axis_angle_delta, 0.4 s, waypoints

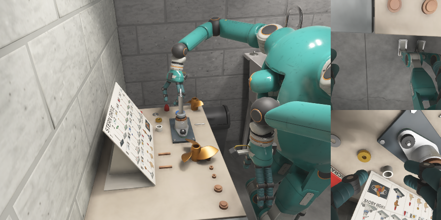R 479 -245 917, 22 24 -95, -72 70 2, 49, tips 0 -33 145, 12 32 146, -12 33 147. L 276 307 907, 0 0 -100, 0 -100 0, 126, tips 0 75 145, 12 -74 147, -12 -74 147. Base. Camera 535 842 1453, -2 -88 -47, -100 5 -5

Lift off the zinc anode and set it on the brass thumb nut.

right position: -6.9 2.9 0.4; rotation: 0.06 0.98 0.21 0.3; gripper: 4.9; thumb: 0.0 0.0 0.0; index: 0.0 0.0 0.0; middle: 0.0 0.0 0.0
left position: 0.0 0.0 0.0
base: 0.0 0.0 0.0
